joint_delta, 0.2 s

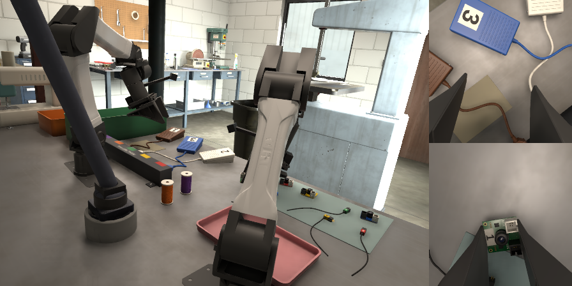R joints 29 40 76 68 74 77, 378 -26 28, -20 21 -96, 75 66 -1, 37. L joints -30 -11 123 59 65 108, 346 338 122, 34 -29 -89, -69 -72 -3, 75. Camera -216 -507 367, 66 68 -31, 73 -67 8

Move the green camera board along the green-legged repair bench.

R500516500485500504490
